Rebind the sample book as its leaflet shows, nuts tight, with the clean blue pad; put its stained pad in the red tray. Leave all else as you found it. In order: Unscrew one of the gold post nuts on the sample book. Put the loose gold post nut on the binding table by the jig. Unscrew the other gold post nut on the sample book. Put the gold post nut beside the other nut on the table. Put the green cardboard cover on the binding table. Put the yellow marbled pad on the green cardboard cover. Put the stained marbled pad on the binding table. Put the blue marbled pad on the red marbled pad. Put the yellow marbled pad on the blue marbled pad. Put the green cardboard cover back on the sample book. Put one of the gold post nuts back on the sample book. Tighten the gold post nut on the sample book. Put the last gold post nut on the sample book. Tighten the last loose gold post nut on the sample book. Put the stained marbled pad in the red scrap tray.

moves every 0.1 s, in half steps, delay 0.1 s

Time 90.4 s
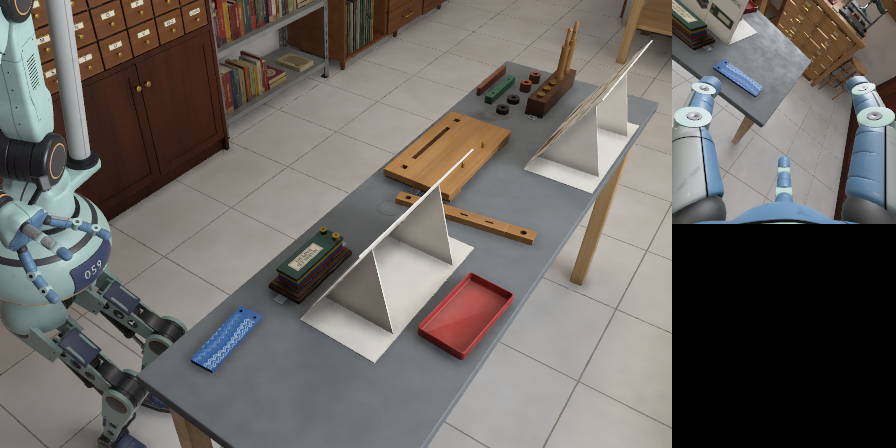C540 R388689452581549467463497407142t500418647i571541647m429541647e353598533

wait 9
R502502501502500501500t500501500i499500500m501500500
R511508513508496502500t500512500i490494500m510494500
R522518526517494507500
R534530543527492512500t500510499i491495499m509495499
R542540561536488517500t500507499i491495499m509495499
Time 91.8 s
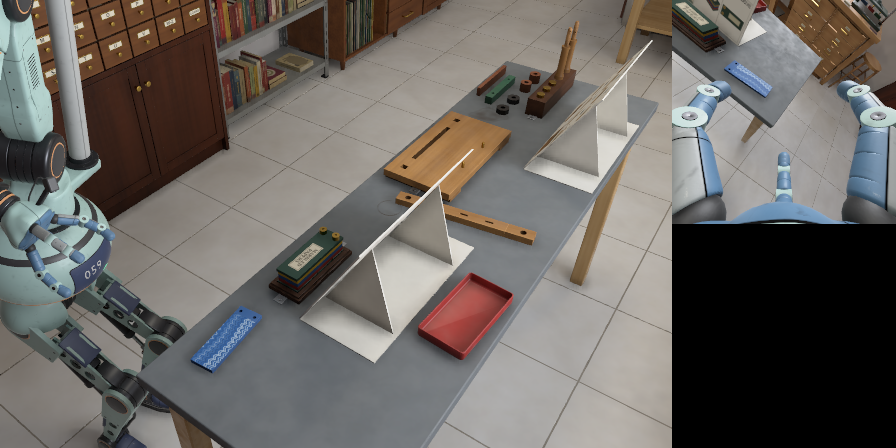C540 R393693457579556476467507406123t500430647i560535647m440535647e352597534

R547548578544488528500t500506500i490495500m510495500
R545550586545490535500t500505500i490494500m510494500
R537546583537492541500t500506500i489494500m511494500
R529540572530496541500t500507500i490494500m510494500
R525530559519500540500t500508500i491495500m509495500
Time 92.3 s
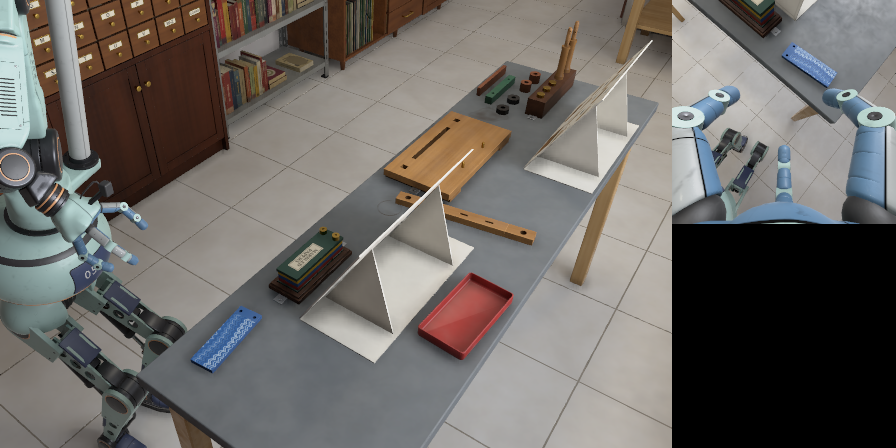C540 R403706480557582506467529410093t500440646i545526647m455526647e350597538

R525522550508504536500t500509500i496497500m504497500
R530512541499506531500t500509500i497498500m503498500
R537502533491508525500t500509500
R546492529487508516500t500500501i495497500m505497500
R556482528484508505500t500503500i491495499m509495499
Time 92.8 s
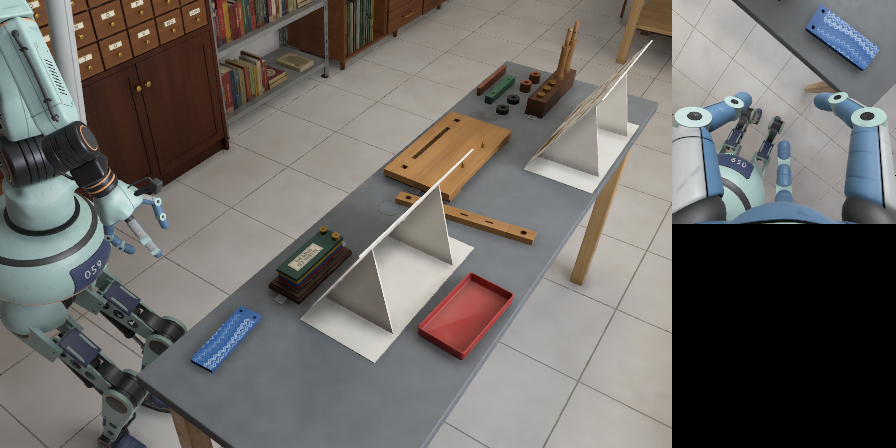C540 R411709490534594501456516412076t500452647i539523647m461523647e344596540

R569472533481510497500i498499500m502499500
R577464539483508489500i503502500m497502500
R584452550486506479500
R588446561492504473500
R578448562497502471500
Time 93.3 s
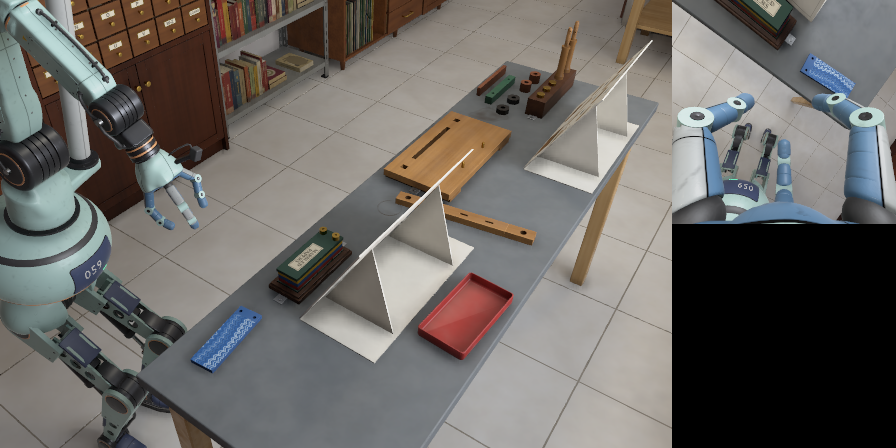C540 R433698502545588485452509413074t500454647i539522646m461523646e337596538

R563454557501500473500
R545466547502500480500
R529478534503498486500
R515488519
R503496506502500496500
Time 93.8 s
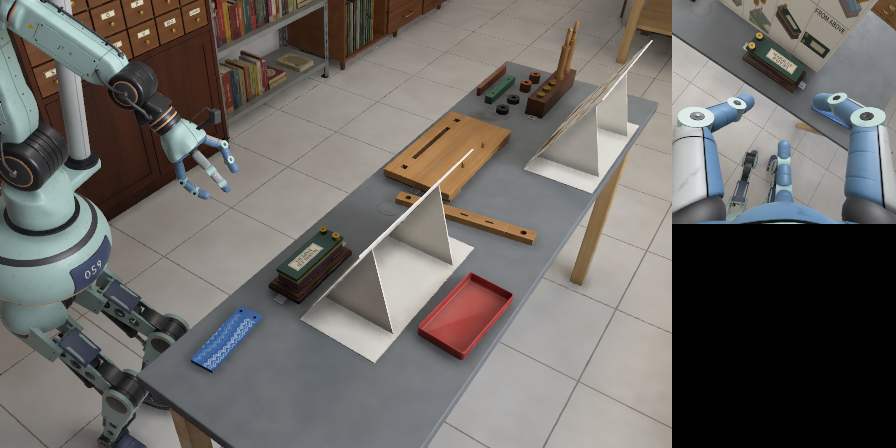C540 R445690513559580486455518412075t500454647i539523646m461523646e334596536

hold
hold
hold
B507504500
B518510500
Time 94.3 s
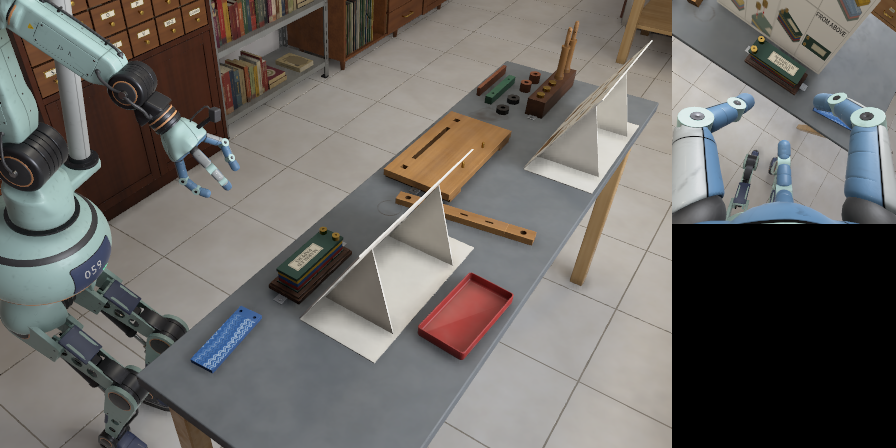C540 R445689513559579486455518413075t500454647i539523646m461523646e335596536

B530517500
B540523500
B548527500
B552529500
B552529500
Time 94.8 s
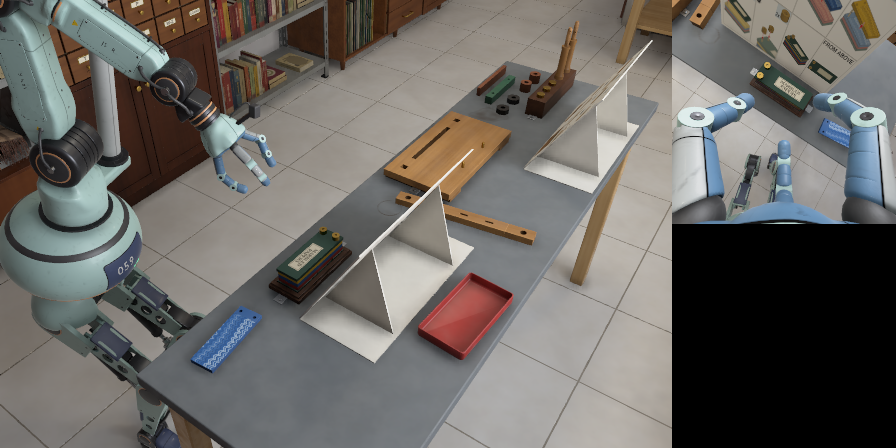C540 R470689517559579486455518413075t500454647i539523646m461523646e360596540

B549527500
B543524500
B535520500
B525514500
B512507500
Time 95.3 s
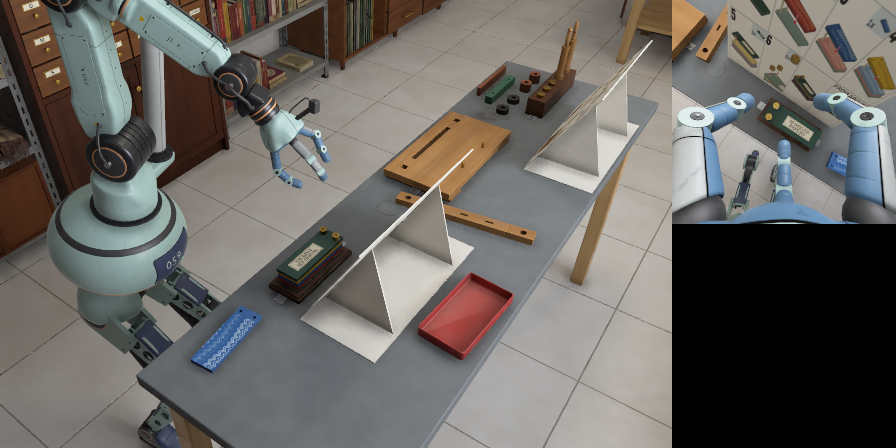C540 R496690521559580486455518413075t500454647i539523646m461523646e384596544

hold
hold
hold
hold
hold
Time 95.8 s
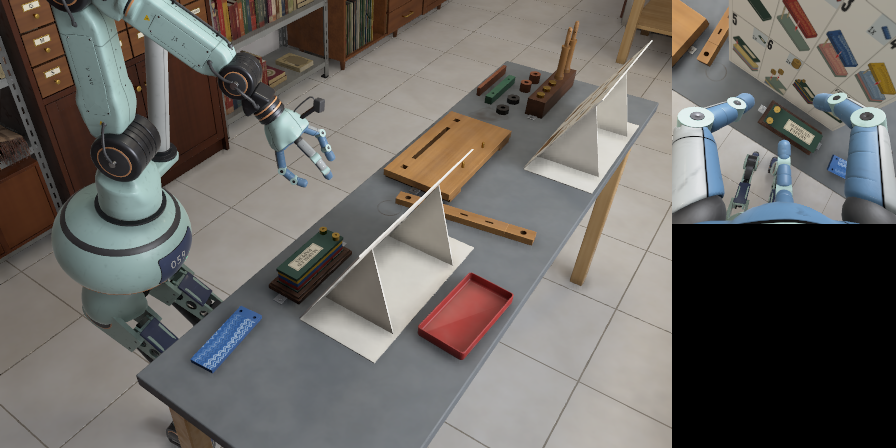C540 R496689521559580486455518413075t500454647i539523646m461523646e384596544

hold
R499512502510510507500t500502500i498499500m502499500
R503526504519524515500t500512500i490494500m510494500
R505544507529540522500t500512500i490494500m510494500
R504556509537550529500t500512500i490494500m510494500
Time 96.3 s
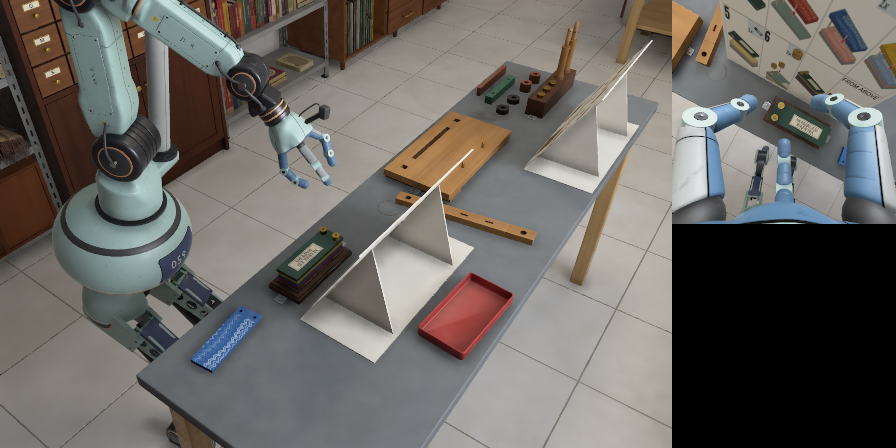C540 R496695522549587488439523424058t500463647i532519647m468519647e391596543

R504562509537558533500t500512500i490494500m510494500
R504564509533562536500t500505500i495497500m505497500
R504564509529564538500t500504499i494497499m506497499
R503566506522564539500t500504500i496498500m504498500
R503574506514554533500t500503499i497498499m503498499
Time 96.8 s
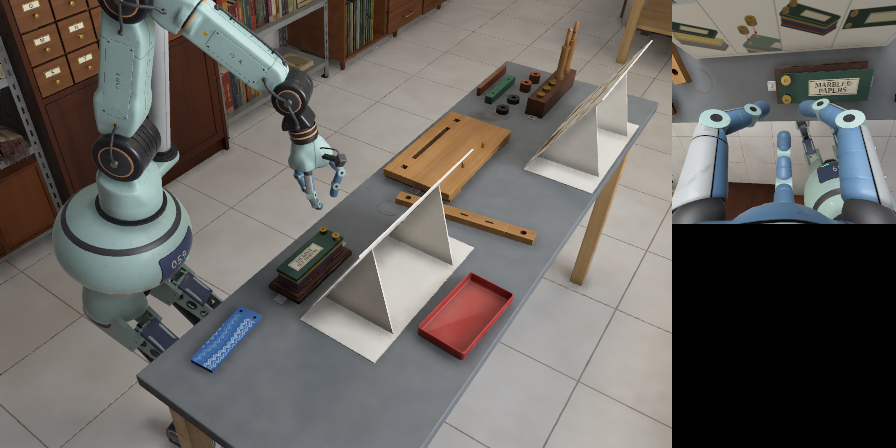C540 R495713524511599497403511478036t500474646i523513646m477513646e417601538

R502576505508538523500t500506498i493496497m507496497
R501560503505520512500t500501500i498499500m502499500
R500538500503506504500t500504499i495497498m505497498
R498518499t500497502i503502502m497502502
R500506500t500502500i498499500m502499500
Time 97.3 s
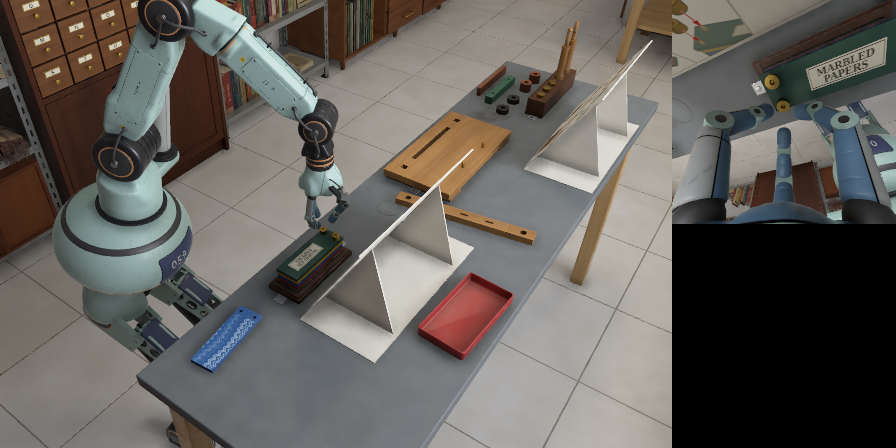C540 R495726525500600500400500496026t500478645i518510645m482510645e430607535

Rt500498501i503501502m497501502
hold
Ri502501501m498501501
R502502501
R504506502
R504510502
R502510501
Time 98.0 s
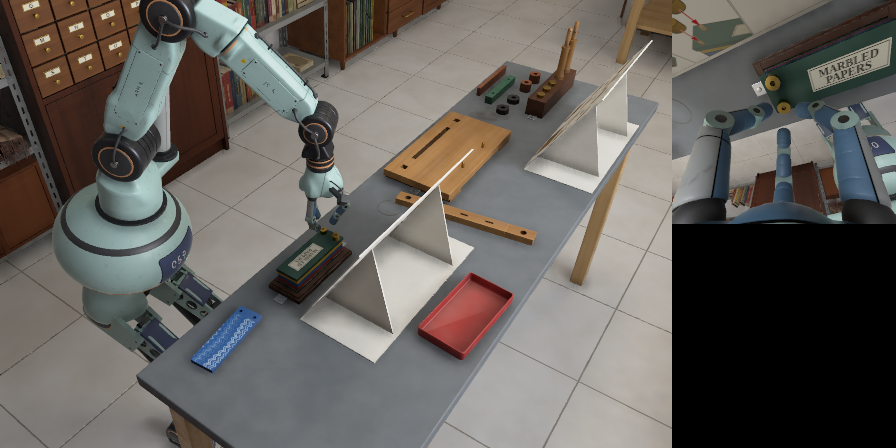C540 R496727525500600500400500496030t500477646i520511647m480511647e431608535

R500510500
R500510500
R500510500
R500510500
R500510500
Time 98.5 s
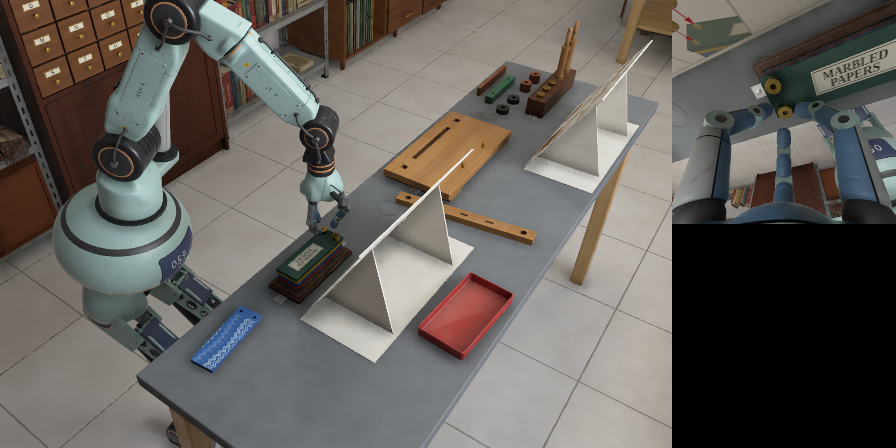C540 R496730525500600500400500496030t500477646i520511647m480511647e433608535

R500510500
R500510500
R500510500
R500510500
R500500500
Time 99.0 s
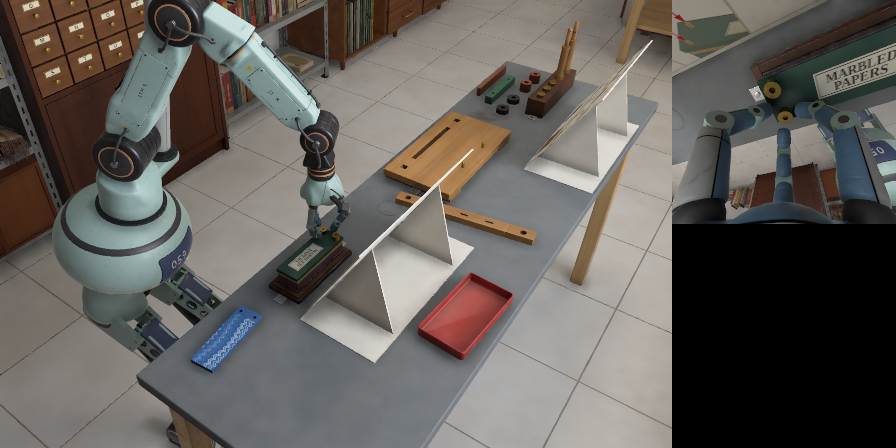C540 R496733525500600500400500496030t500477646i520511646m480511647e434609535

hold
R500500500
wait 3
R500500496t500503500i497499500m503498500
R501500494t500507500i495497500m505497500
Rt500504499i495497498m506497498
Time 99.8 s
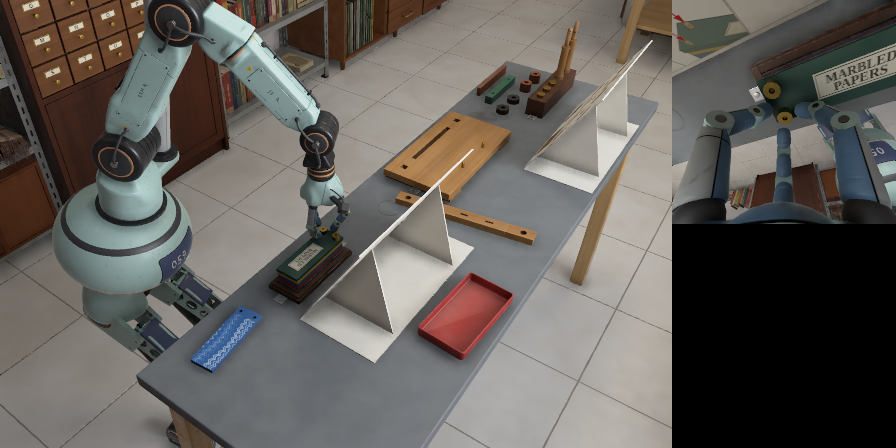C540 R496732525500600500400500496028t500478646i519511647m481511647e434609535

Rt500508497i489494495m511494495
Rt500511495i485491492m515491492
hold
R500498500m511494494
Ri489495495
hold
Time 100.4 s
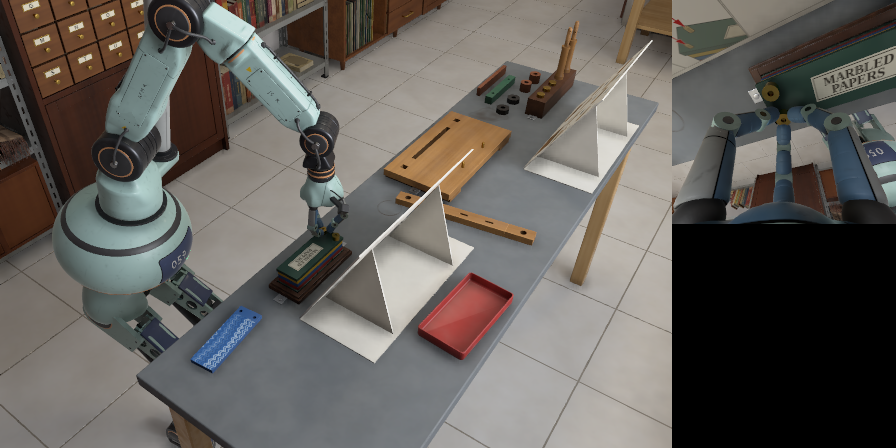C540 R496732524500600500400500496012t500485645i512507644m488507644e434609535

R500500500500498500500
R500500500500484500500
R500498500500466500500
R500498500498444499500
R500500500498426499500
R500500500500408500500
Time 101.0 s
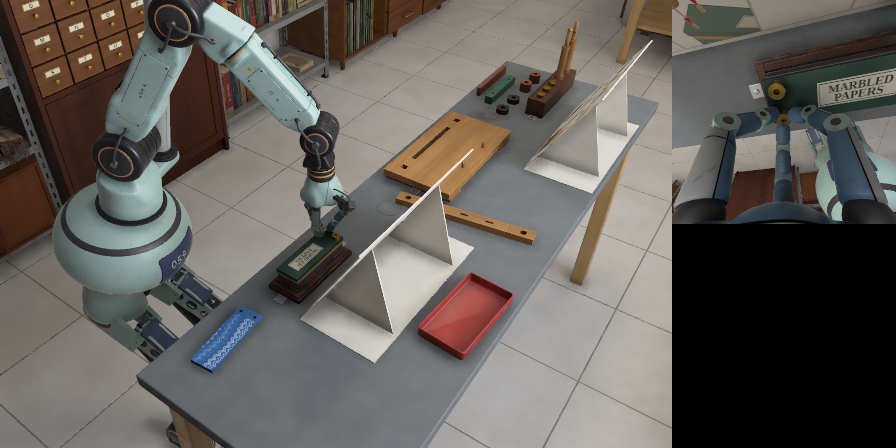C540 R496732524501600500406500465012t500485645i511508645m487506644e434609535

R500500500499396502500
R500498500500390500500
R500498500500388500500i490493494m513496494
R500500500500388500500
R500500500500388500500
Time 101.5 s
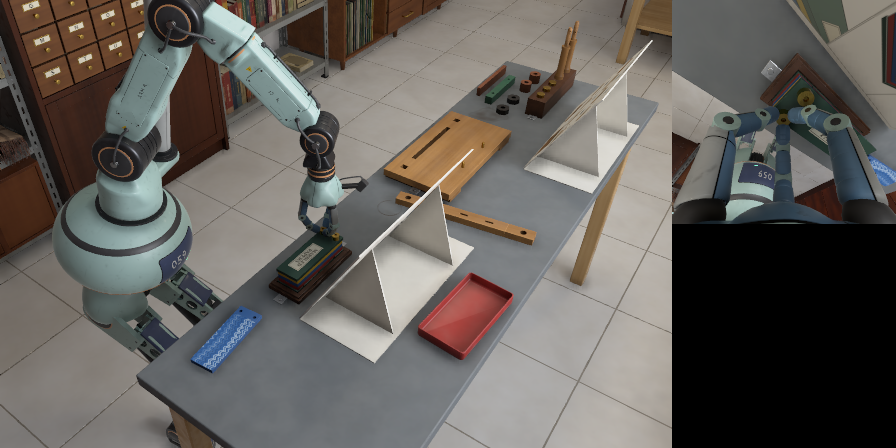C540 R496732524500600500478500402012t500485645i511507645m487506645e434609535

R500500500500388500500
R500500500500388500500
R500500500500390500500
R500500500500390500500
R500500500498388499500
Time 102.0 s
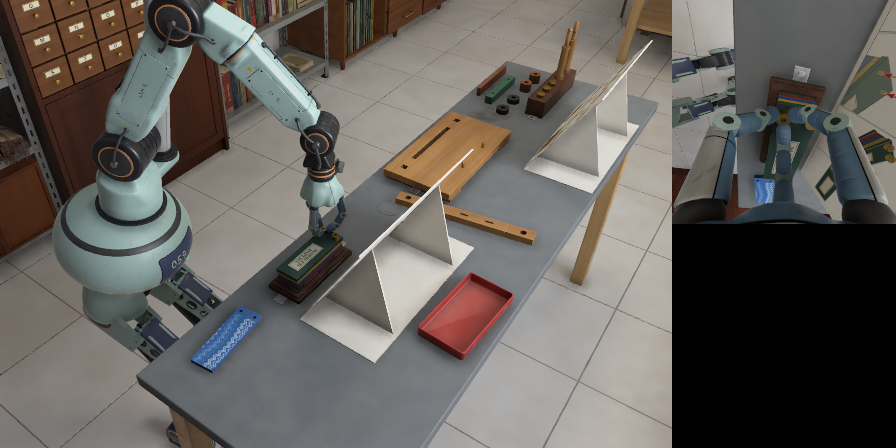C540 R496732525500600500574500432012t500485645i512507645m488506645e434609535

R500500500498388499500
R500498500500388500500
R500500500499388502500
R500500500499388502500
R500500500500388500500
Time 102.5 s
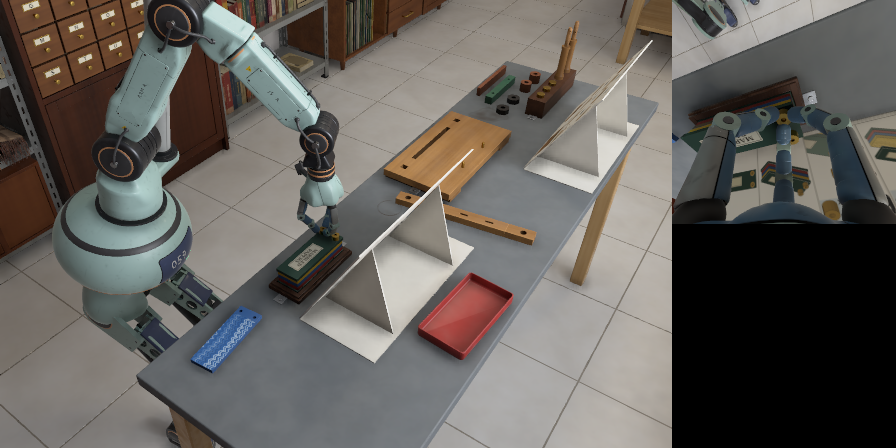C540 R496732525500600500595500530012t500485645i512507645m488507645e434609535

R501500498500388500500
R501500498498388499500
R500500500498388499500
R500500500500388500500
R500500500500388500500
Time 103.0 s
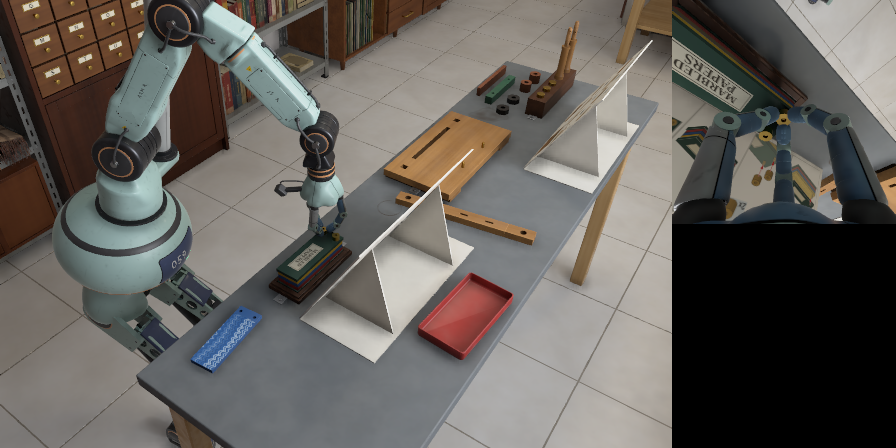C540 R496732525500600500522500598012t500485645i512507645m488507645e434609535

R500500500500388500500
R500500500498388499500
R500500500498386499500
R500500500500388500500
R500500500499398502500
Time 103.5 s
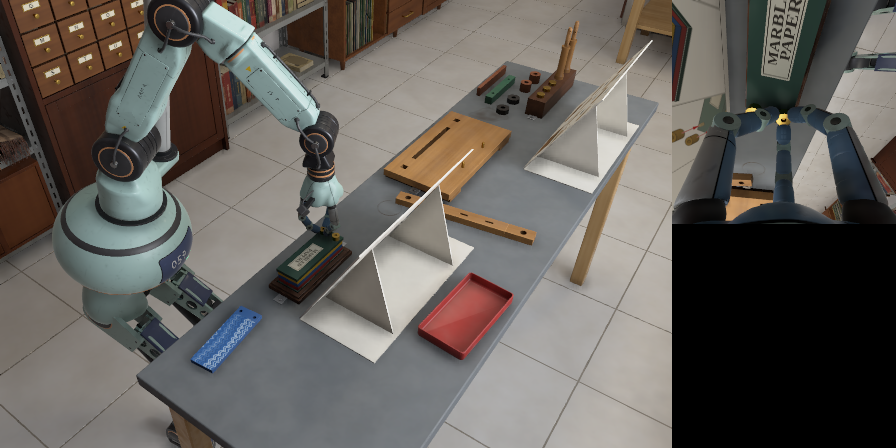C540 R496732524500600500426500567012t500485645i512507645m488507645e434609535

R500500500500436500500
R500500500500474500500
hold
hold
R502500501500512500500t500504498i494497497m506498497
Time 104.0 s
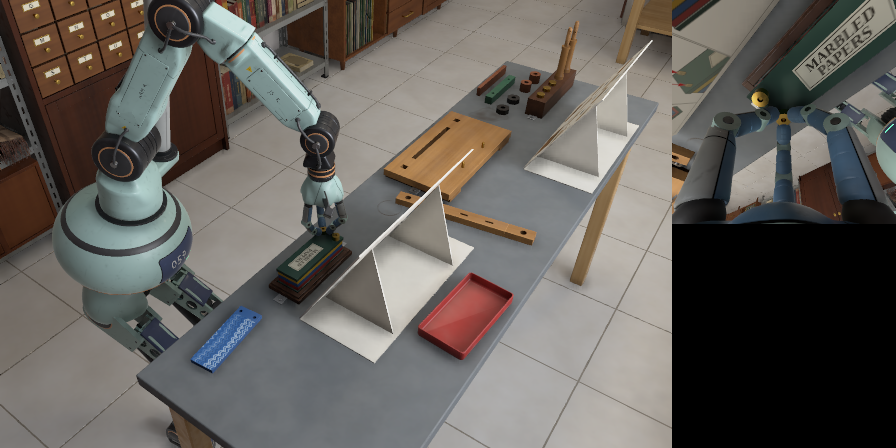C540 R496732524500600500406500533012t500485645i512507645m488507645e434609535

R501498503500530500500t500499500i499500500m500499500
R499490502500564500500t500498500i501501500m498501500
R500484500500598500500
R500488500500614500500
R500498500500616500500t500499501i502501501m498501501
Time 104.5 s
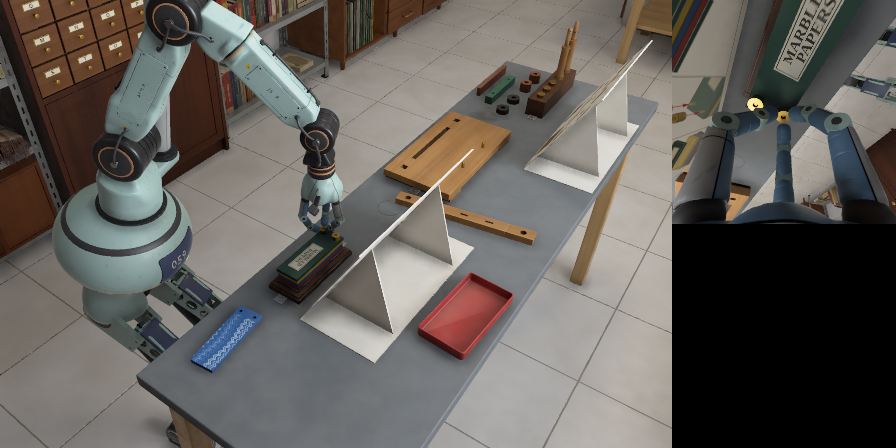C540 R496730525500600500439500579015t500483645i513507645m486508645e432608535

R500500500500616500500t500498501i503502501m497502501
R500500500500616500500t500497501i504502501m497502501
R500500500500618500500t500498501i503502501
R500500500500618500500m499501501
R500500500500616500500
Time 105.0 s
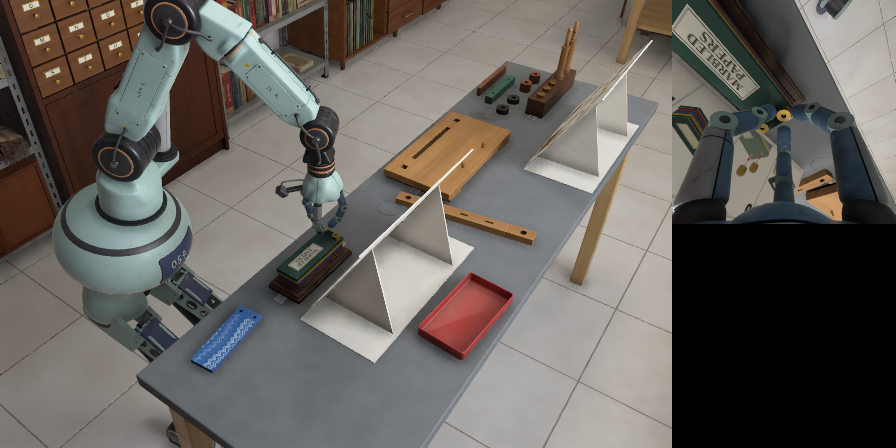C540 R496730525500600499541500591023t500480646i517510646m483510646e432608535

R500500500501618498500
R500500500503616499500
R500500500502618501500
R500500500500618500500
R500500500500618500500
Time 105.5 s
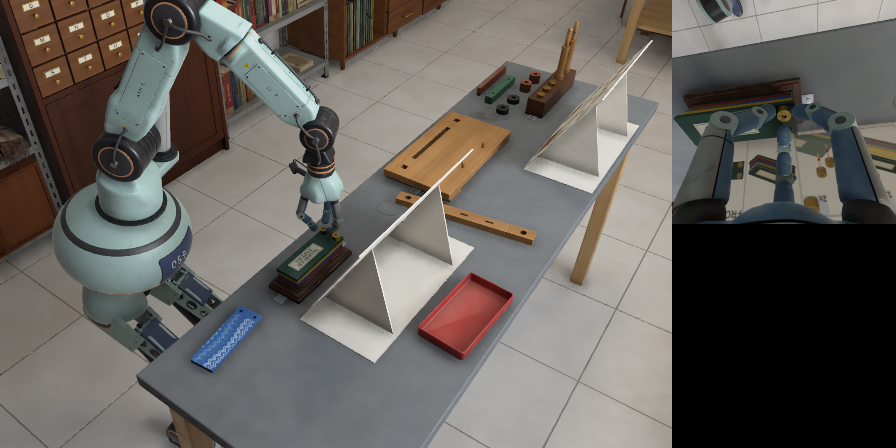C540 R496730525500600500600500504024t500480647i517510646m483510647e432608535

R500500500500616500500
R501502498500616500500
R500500500501616498500
R500500500501616498500
R500500500500618500500
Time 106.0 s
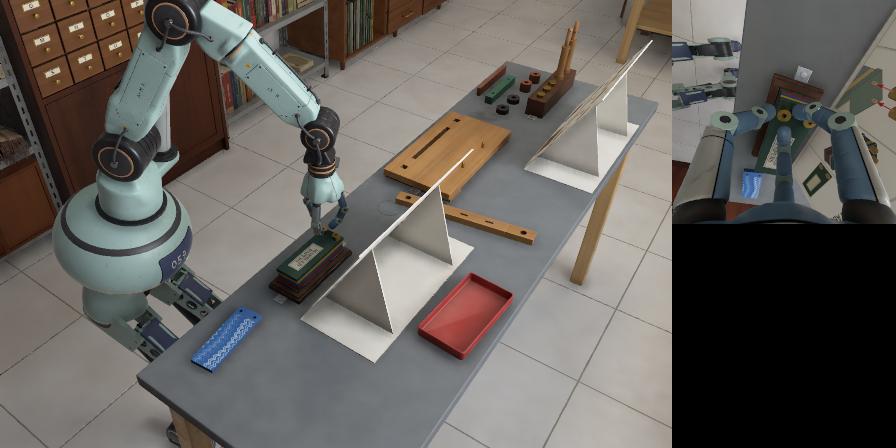C540 R496730525500600500550500414024t500480647i517510646m483510647e432608535

R500500500500618500500
R500500500500616500500
R500500500501616498500
R500500500501618498500
R500500500500618500500
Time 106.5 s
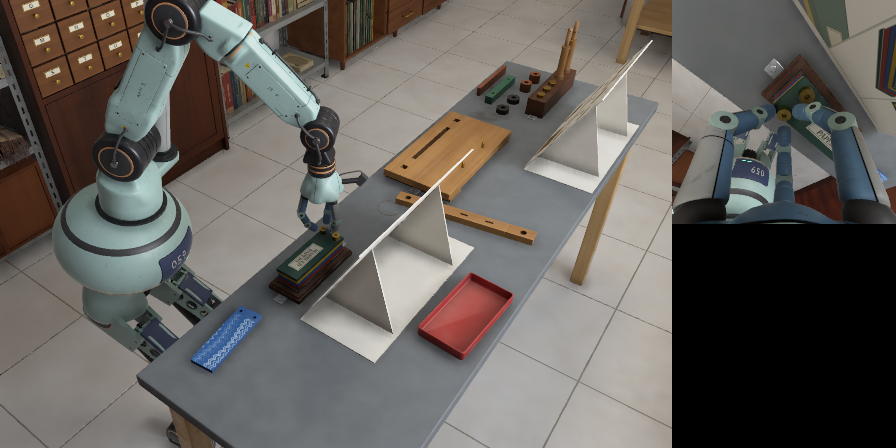C540 R496730525500600500446500416024t500480647i517510646m483510647e432608535

R500500500502616501500
R500502500500612500500
R500508500500582500500
R499514502500548500500
R500512500500522500500
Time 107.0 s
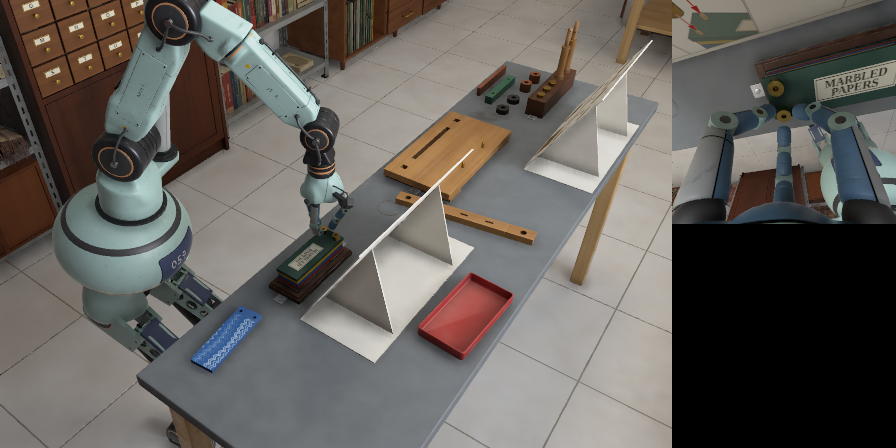C540 R496731525500600500400500492024t500480647i517510646m483510647e433609535

hold
hold
hold
Rt500505500i496498500m504497500
hold
Rt500505500i496498500m504497500
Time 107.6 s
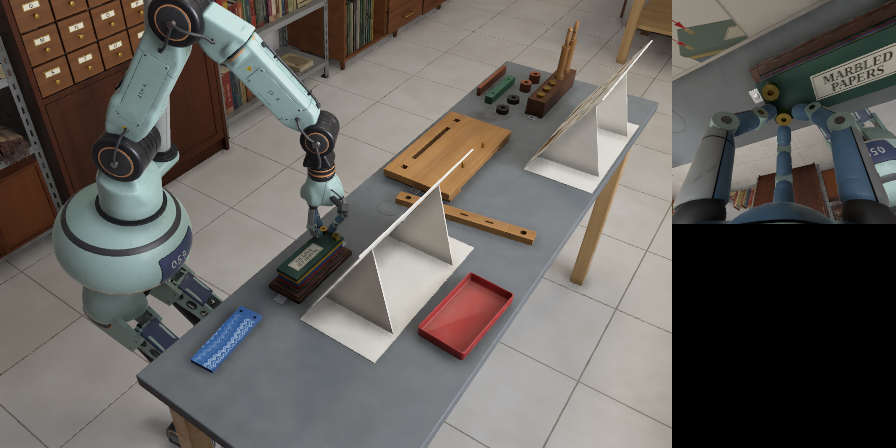C540 R496732525500600500400500498017t500484647i515509646m485508647e434609535

Rt500504500i496498500m504498500
Rt500503499i497498499m504498498
Rt500506497i493496496m508496495
R500500500500474500500t500507496i492495495m509495494
R500500500500430500500m508495495
R500500500500398500500
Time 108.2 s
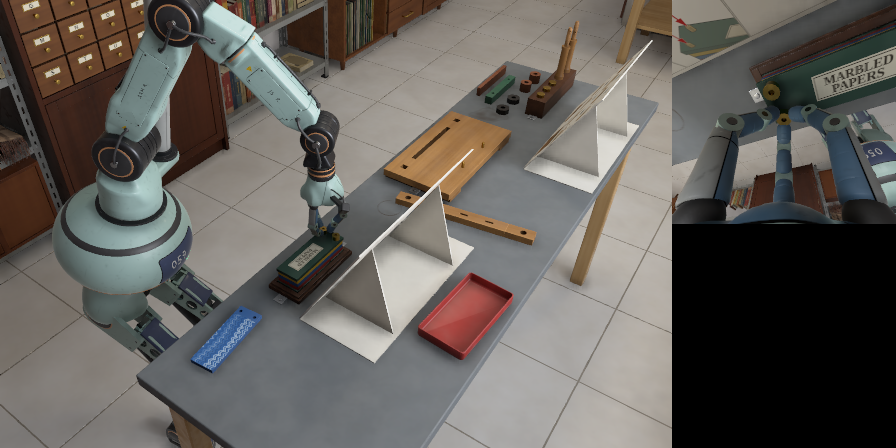C540 R496732525500600500401500483013t500486646i512508646m487507646e434609535

R500498500500388500500m508495496
R500498500500388500500t500508496i492494495m510495495
R500498500500388500500i491493494m511494494
R500498500500386500500
R500498500500388500500
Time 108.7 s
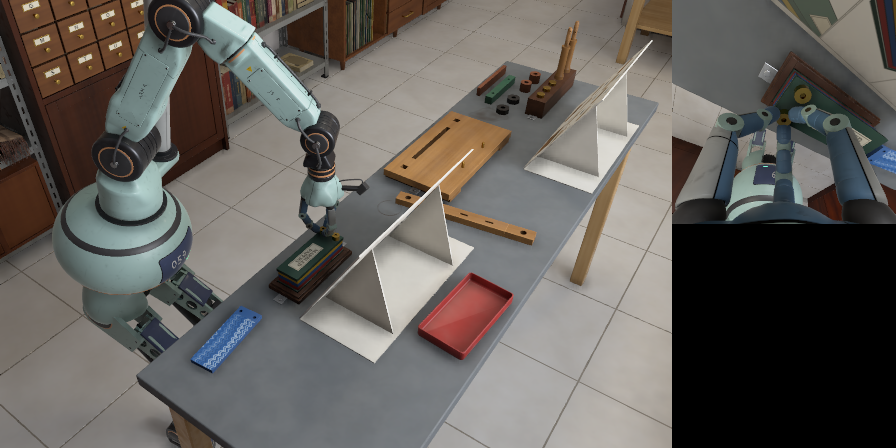C540 R496732525500600500465500407012t500486646i512508646m487507646e434609535

R500500500500386500500
R500500500500386500500
R500498500500388500500
R500498500500388500500
R500498500500388500500
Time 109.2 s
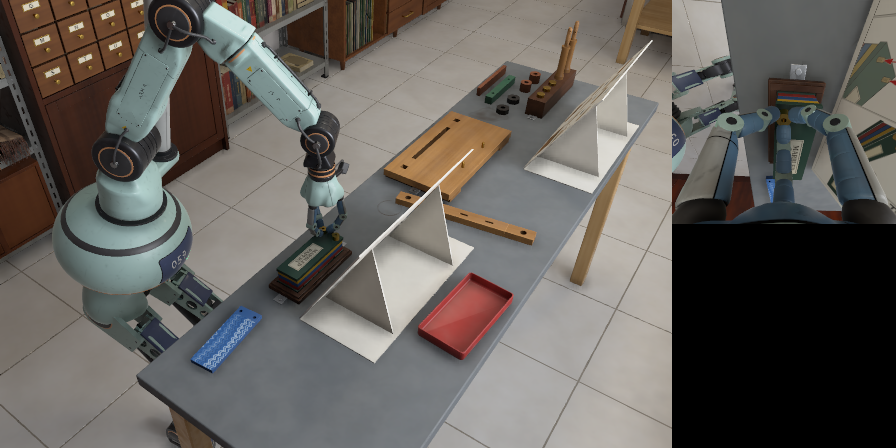C540 R496732525500600500564500423012t500486646i512508645m487507646e434609535

R500498500500388500500t500509496i492492495
R500498500498386499500
R500498500498386499500
R500500500500388500500
R500500500500388500500
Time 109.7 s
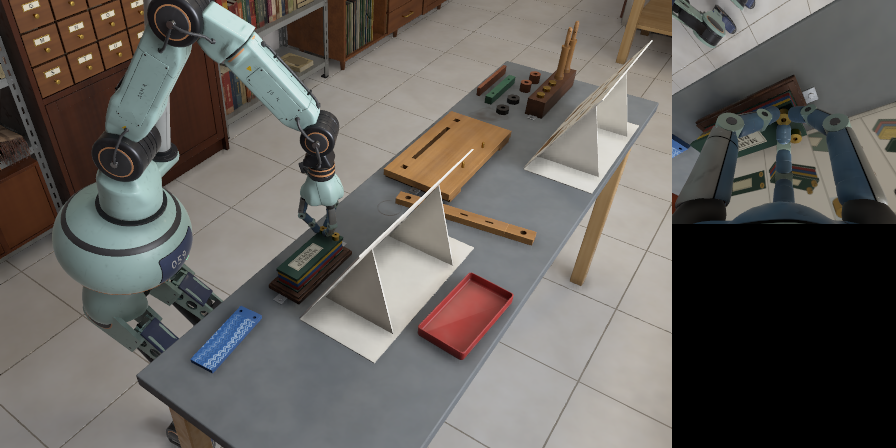C540 R496732525500600500598500519012t500486646i512507646m488507646e434609535

R500498500500388500500
R500498500500388500500
R500500500499388502500
R500500500498388499500
R500498500498388499500
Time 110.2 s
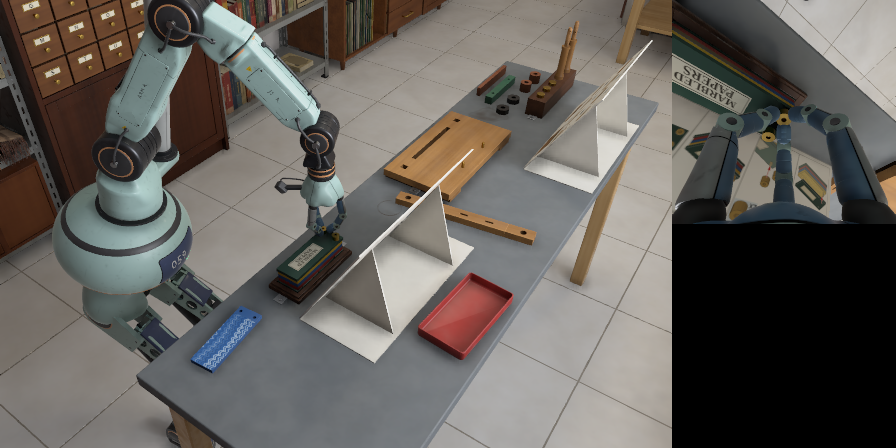C540 R496732525500600500533500594012t500486646i512507646m488507646e434609535

R500498500500386500500
R500500500500386500500
R500498500500388500500
R500498500498388499500
R500500500498388499500
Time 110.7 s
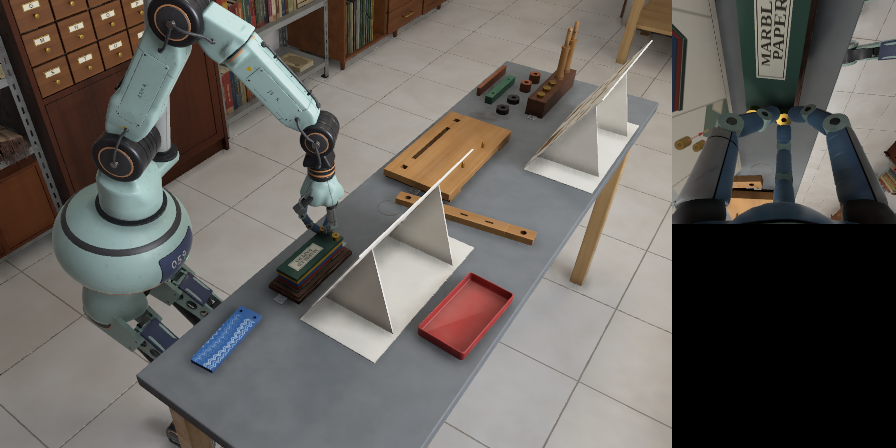C540 R496732525500600500434500575012t500486646i512507646m488507646e434609535

R500500500500414500500
R500498500500458500500
R500498500500488500500
Rt500506497i495494497m506496497
hold
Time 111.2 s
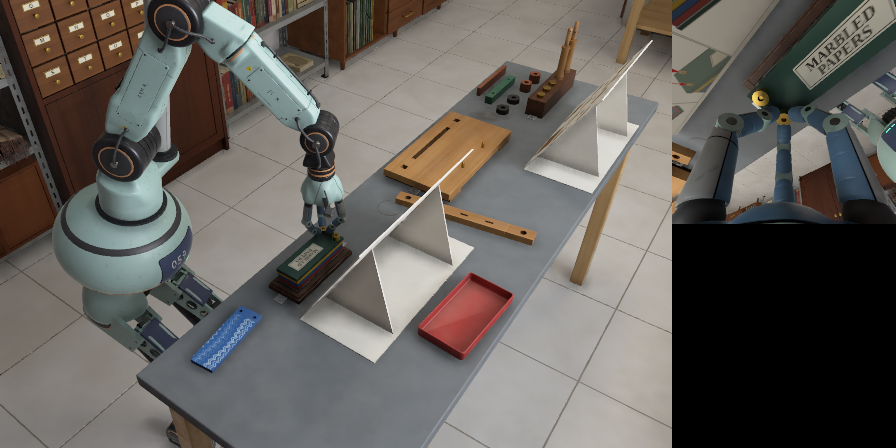C540 R496732525500600500406500533012t500486646i512507646m488507646e434609535

R500500500500506500500t500503498i498497498m503498498
R500500500500518500500t500501500i499500500m501500500
R502494501500544500500t500498500i501501500m498501500
R500486500500582500500t500496500i503502500m497502500
R500486500500608500500
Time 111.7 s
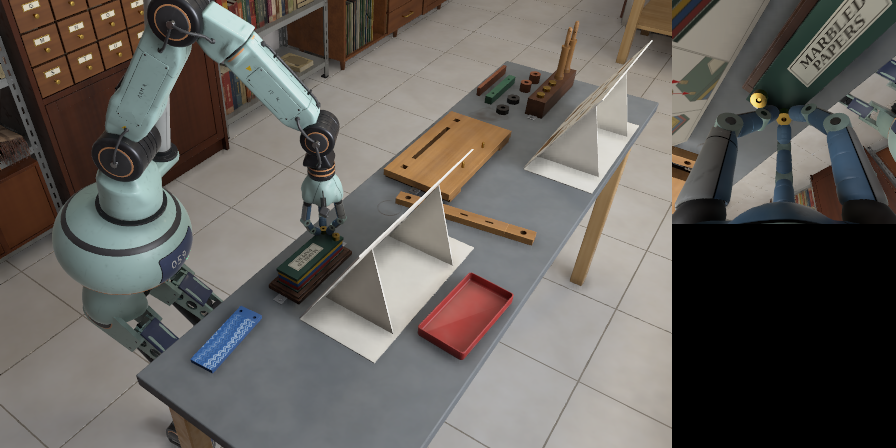C540 R496731525500600500416500555016t500484647i514508646m486508646e433609535

R500492500502616501500m498501500
R500498500502618501500t500499500m498501500
R500500500500618500500t500499500i501501500
R500500500500616500500
R500500500500616500500
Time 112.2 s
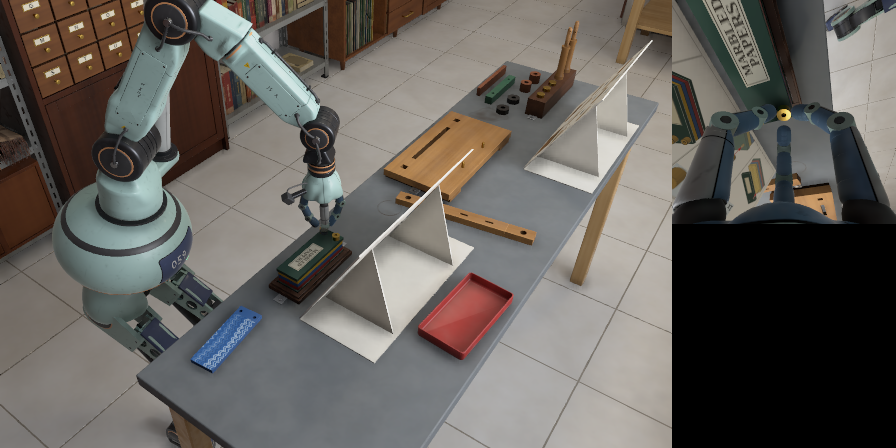C540 R496730525500600500510500600022t500481646i516510646m483510646e432608535

R500500500500618500500
R500502500500618500500
R500500500502616501500
R500500500503618499500
R501500498501616498500
